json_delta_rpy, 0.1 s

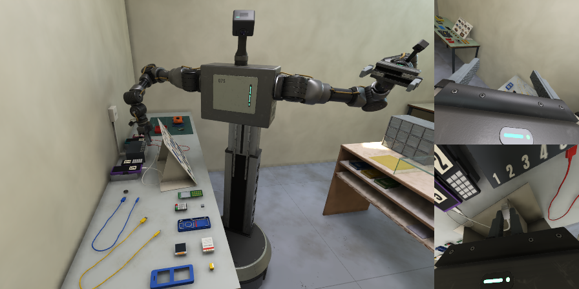R 129 -535 133, -7 20 -98, -94 -34 0, 15. L 349 519 612, 91 -41 -11, -38 -90 20, 110. Base. Camera 1130 327 696, -84 -34 -41, -39 92 2

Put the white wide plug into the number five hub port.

{"right": {"position": {"x": -18.0, "y": -11.4, "z": -9.9}, "rotation": {"roll": -1.8, "pitch": -0.6, "yaw": 1.5}, "grip": 0.00}}
